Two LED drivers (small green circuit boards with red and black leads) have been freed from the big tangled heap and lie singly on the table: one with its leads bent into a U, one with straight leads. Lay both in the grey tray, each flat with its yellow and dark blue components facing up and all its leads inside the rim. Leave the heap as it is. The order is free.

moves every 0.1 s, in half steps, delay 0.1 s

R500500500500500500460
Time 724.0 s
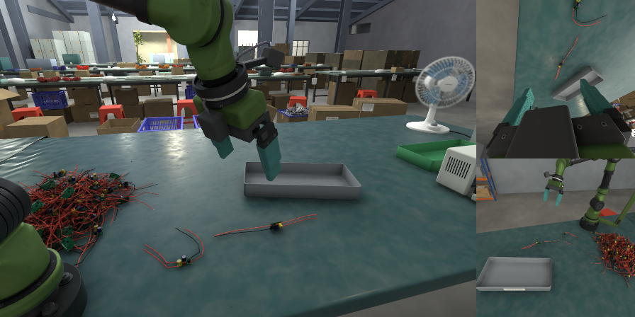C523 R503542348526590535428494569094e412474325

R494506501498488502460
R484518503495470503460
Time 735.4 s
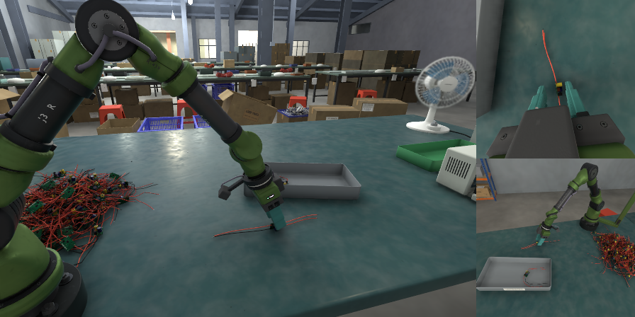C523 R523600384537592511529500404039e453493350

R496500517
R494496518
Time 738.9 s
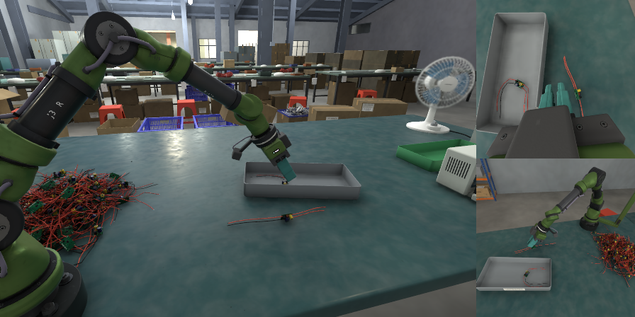C523 R536580409553584509517500401011e447495363

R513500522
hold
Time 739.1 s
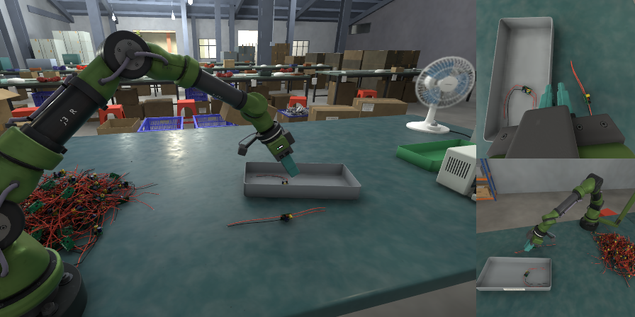C523 R539580414554584507514499401012e450501368

hold
R491502479499496506530
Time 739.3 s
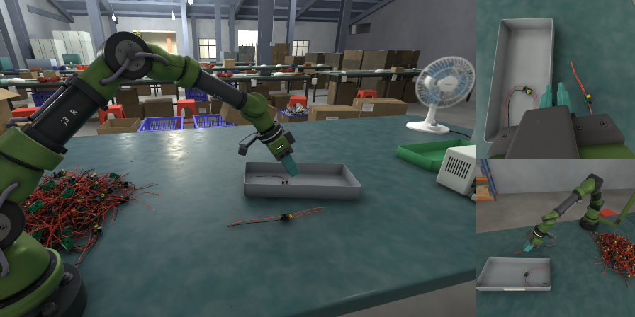C523 R539580414554584507514499401012e450502368

R480506457497492515500
R472516438497488523500
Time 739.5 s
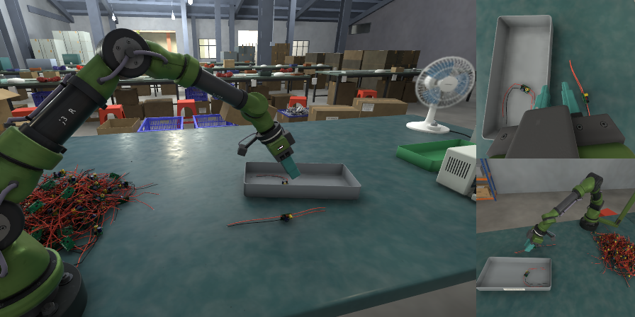C523 R538580411551586508516499401033e450501367

R469530433497486525500
R474544436498488519500
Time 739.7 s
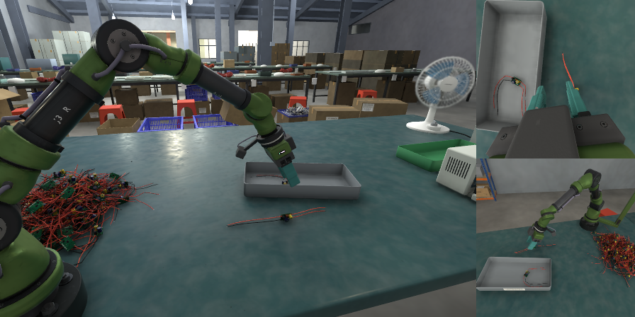C523 R535582404542590509521500402042e451498361

R479554449
R485550467499498504500
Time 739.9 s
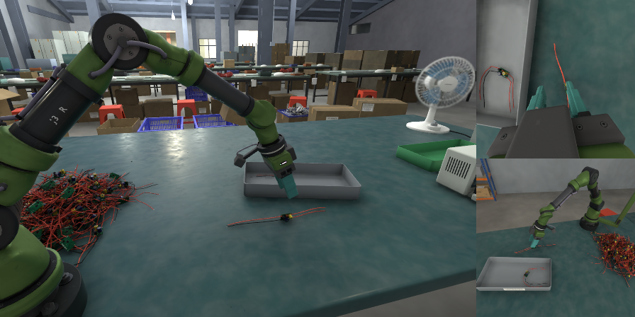C523 R532588397537592510525500403042e453496356

R491538479
R498520490
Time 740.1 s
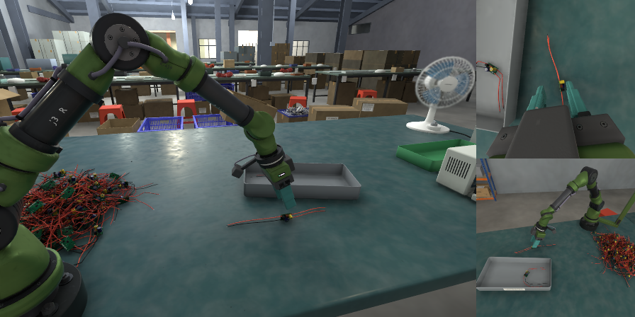C523 R531593394536593510526500403042e454496355

R499508496
hold
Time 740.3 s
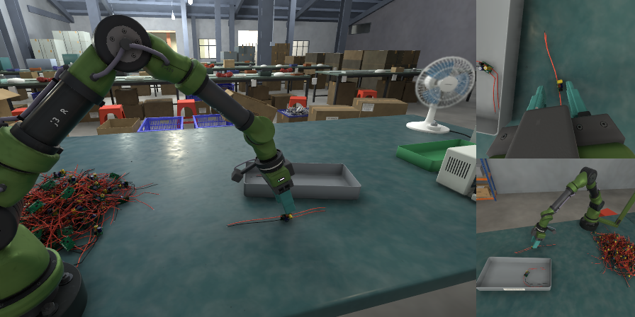C523 R531594393536593510526500403042e455497355

hold
R502512502502498498497
